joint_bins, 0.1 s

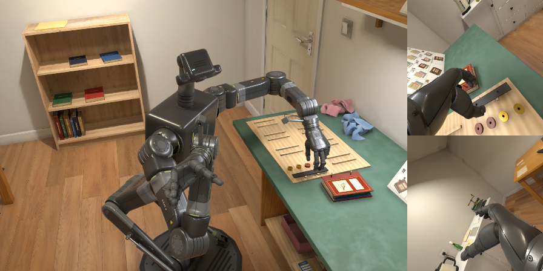R joints 60 33 -3 137 128 113 -84, 380 -480 391, 78 -62 4, -62 -78 0, 96, tips 15 -12 123, 21 106 124, 4 106 125, -13 107 122, -28 104 102. L joints 98 61 -86 111 87 -54 5, 509 190 69, 2 -1 -100, -69 72 -2, 56, tips 15 -10 124, 24 -80 125, 6 -82 125, -10 -40 66, -22 -39 60. Torso joints 180. Base. Camera 758 -1066 955, -44 74 -51, 88 48 -6

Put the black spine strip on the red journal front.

128 128 128 128 128 128 128 255 128 128 128 128 128 128 128 128 128 128 128 128 128 128 128 126 129 127 129 126 130 129 107 128 127 128 128 127 128 128 126 128 128 128 128 128 128 128 128 128 128 128
